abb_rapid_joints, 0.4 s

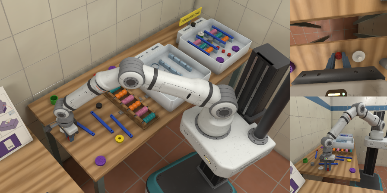R joints 32 65 70 0 45 135, 626 -352 18, 0 1 -100, 23 -97 -1, 21. Torso joints 553. Base. Camera 796 485 1255, -38 -54 -75, -85 51 7
MoveAbsJ [31.9,65.2,69.8,0.4,45.4,134.7], vmax, fine, tool0;
g_MoveTo 20.9;
Set_torso [552.6];
Set_base [0.0,0.0,0.0];

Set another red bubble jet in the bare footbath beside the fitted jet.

MoveAbsJ [33.2,56.3,77.3,0.4,46.8,133.4], vmax, fine, tool0;
g_MoveTo 0.0;
Set_base [0.1,0.0,0.0];
